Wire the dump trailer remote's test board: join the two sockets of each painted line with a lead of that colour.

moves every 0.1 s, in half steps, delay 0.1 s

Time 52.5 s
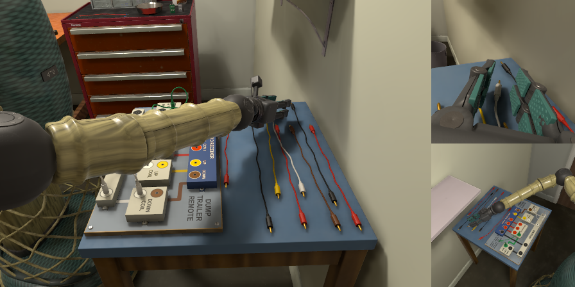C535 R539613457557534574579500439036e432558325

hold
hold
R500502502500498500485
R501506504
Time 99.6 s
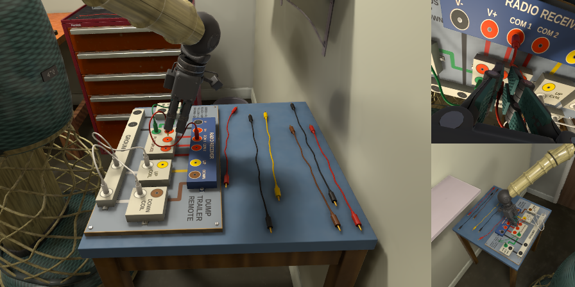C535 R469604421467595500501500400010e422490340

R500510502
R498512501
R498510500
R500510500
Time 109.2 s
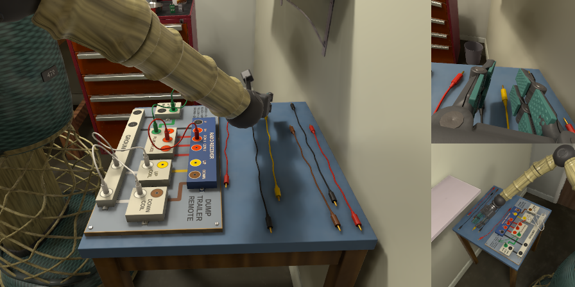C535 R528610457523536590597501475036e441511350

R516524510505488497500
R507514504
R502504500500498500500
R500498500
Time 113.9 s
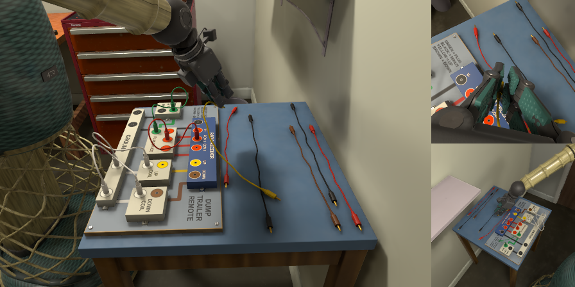C535 R495586423533590529565500424010e402485325

R478492431460494544500
R478504433458488543500
R478526439456484543500
R478550449455480540500
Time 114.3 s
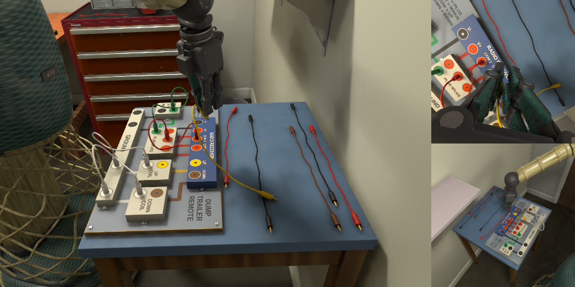C535 R489586408502600503570501429010e408482332

R482566463459478533500
R488572481468480523500
R494562492480484514500
R497544497488490505500
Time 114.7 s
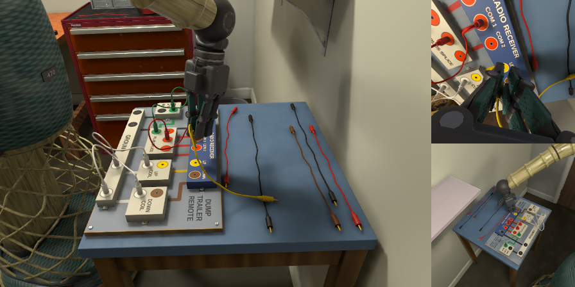C535 R485600401481595476580500440010e421484345

R500524500493494502500
hold
R501502502500500500500
R500500500
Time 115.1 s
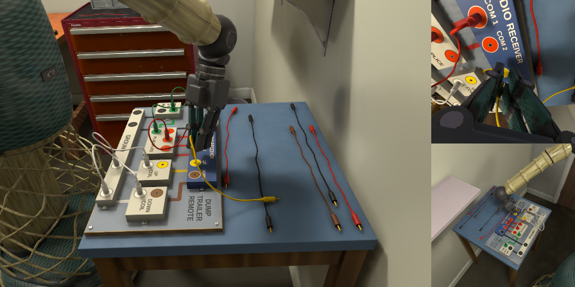C535 R485604401480594471582500443010e424485347

hold
hold
hold
R500504502
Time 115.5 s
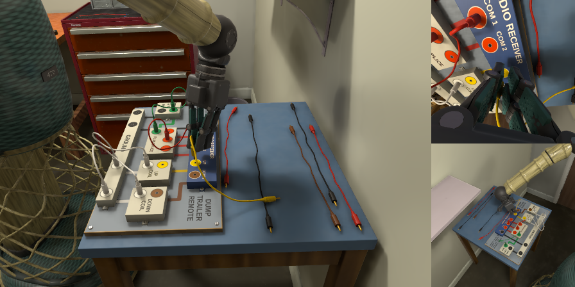C535 R485604401480594472582500443010e424485347

R501508502
R501512502
R502512500
R500510500
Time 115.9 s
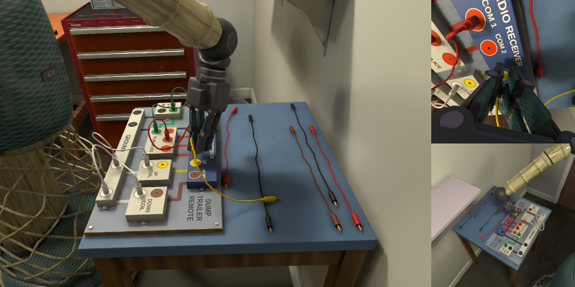C535 R485607401480594472582500443010e425486347

R500510500
R498508500505500497500
R498502500515500489500
R498498500517500488500
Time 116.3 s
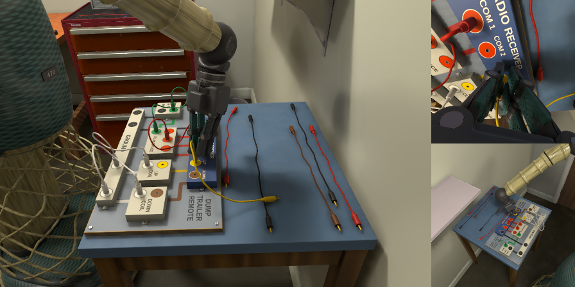C535 R485608401484596475582500443010e423487344

R500500500507500496500
R501504502498500501500
R501510504
R501512502500500500500
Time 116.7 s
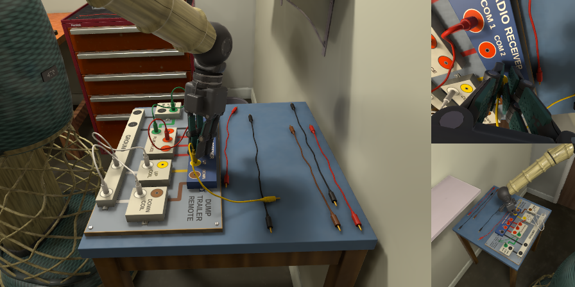C535 R485608401485596476582499443010e422487343

R500514502
R500518502
R500522502
R500526500
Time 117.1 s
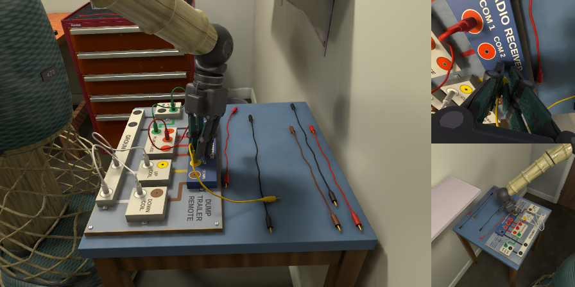C535 R485610401484596476582499443010e424488344

R500526500
R500500500502500500500
R500500500504500499500
hold
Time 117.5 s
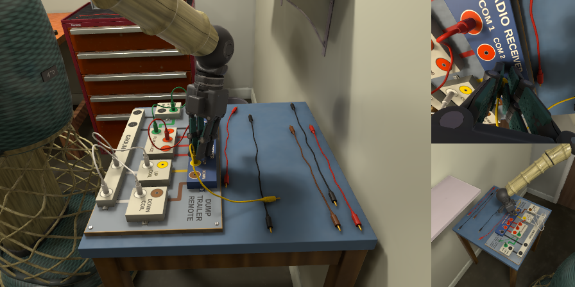C535 R485610401483596476582500443010e423488343

hold
hold
hold
R500502500502500499510
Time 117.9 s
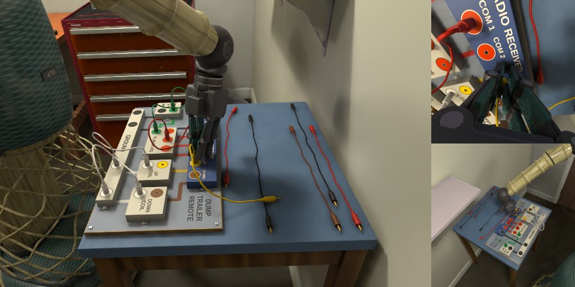C535 R485610401484596477582500443010e423488343

hold
R500502500502500499500
hold
R500492502
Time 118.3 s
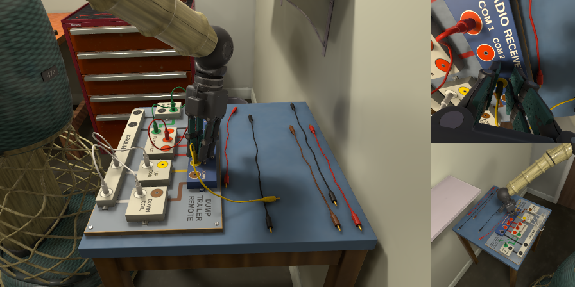C535 R485610401485596478582500443020e423488342

R503472505502502499500
R507446506505508495500
R514416503513518489500
R519400497523528481500
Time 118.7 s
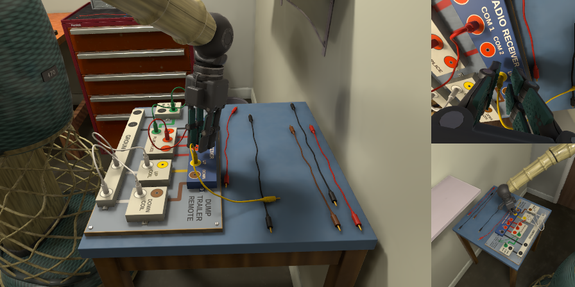C535 R486599402488598483578499438020e417484339

R522402487531536473500
R524418477533540465500
R532446469533540459500
R540474465531538456516
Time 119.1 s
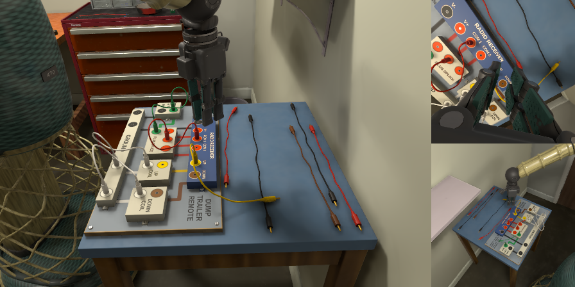C535 R492581397512599507557499418020e397483323

R547506458528534453500
R555528452527530451500
R558540450522526452500
R555546454517520457500e487510486
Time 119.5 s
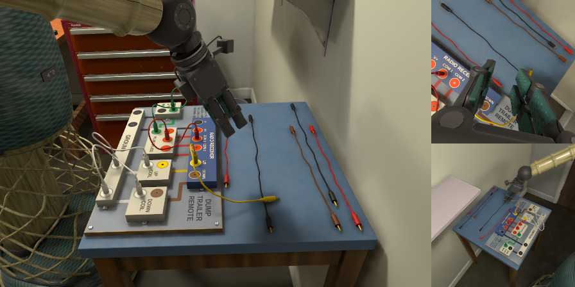C535 R504585387548586519536500407036e386489312

R547544462513514464500
R539542468510510469500
R533546467507508471500
R533552467507506473500
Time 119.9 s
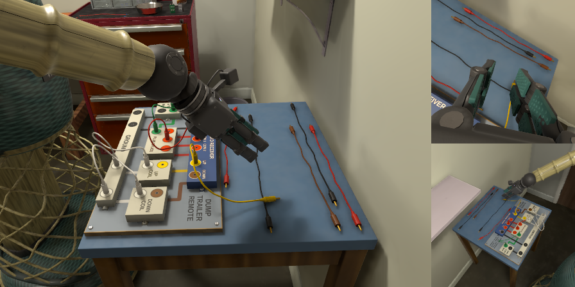C535 R513594380568570520528500404036e386499306

R531560468507504473500e495630439
R526564471507502473500e492628449
R518564478506500477500e486626455
R511556482505498481500e484614465
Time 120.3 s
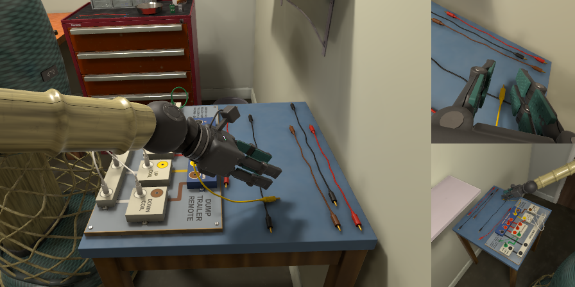C535 R518607374580556522526500404036e384525295

R505542489503498486500
R501526494502498492500
R500512500499498496500
hold
